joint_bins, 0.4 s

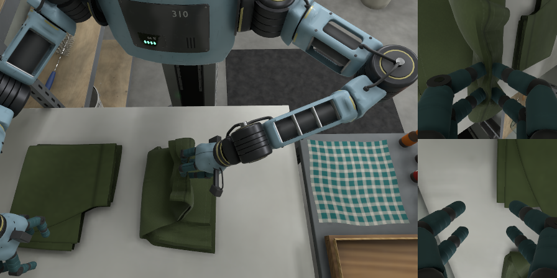R joints 67 31 -47 71 -125 100 24, 618 -253 151, 18 1 -98, -98 -2 -19, 50, tips 18 -33 131, 19 33 131, -19 33 131, -19 -33 131. L joints 87 63 -98 126 -79 47 -30, 391 70 129, 5 -63 -78, 7 -77 63, 0, tips 18 10 129, 19 -6 130, -19 -8 129, -19 10 131. Torso joints 671. Base. Camera 598 148 790, -41 -5 -91, -10 99 0

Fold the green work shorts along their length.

128 128 128 128 128 128 128 115 128 128 128 128 128 128 128 128 128 128 128 128 123 132 127 128 129 123 120 0 128 128 128 128 128 128 128 128 128 128 128 128 128 128 128 128
